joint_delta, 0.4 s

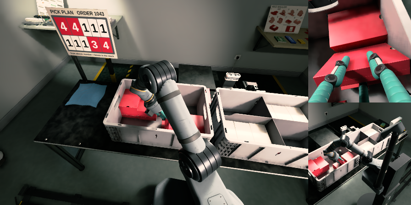R joints -27 -16 47 98 -51 75 -80, 500 167 180, 3 -59 -81, -85 -44 29, 45. Torso joints 739. Base. Head 10 49. Camera 17 183 871, 65 12 -75, 17 -98 0

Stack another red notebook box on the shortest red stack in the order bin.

R502498512503502483513468 B500500500
